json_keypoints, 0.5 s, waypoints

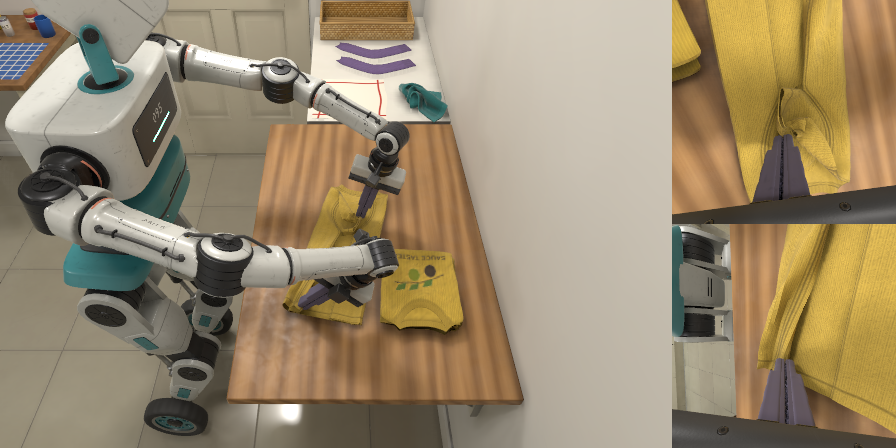R 448 -180 28, -60 10 -79, 78 -12 -61, 1. L 564 111 32, -23 4 -97, -96 15 24, 1. Base. Camera 563 -787 956, -5 68 -74, 100 7 0
{"right": {"points": [520.1, -191.5, 122.9, 439.7, -178.6, 34.1, 456.2, -181.1, 21.3]}, "left": {"points": [592.6, 106.4, 148.4, 554.2, 112.4, 34.4, 574.5, 109.3, 29.4]}, "base": [0.0, 0.0, 0.000]}

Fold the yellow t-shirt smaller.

{"right": {"points": [533.9, -193.6, 116.2, 448.6, -180.1, 32.3, 463.5, -182.4, 19.1]}, "left": {"points": [585.9, 110.0, 148.5, 548.5, 115.9, 34.2, 567.7, 113.0, 29.5]}}
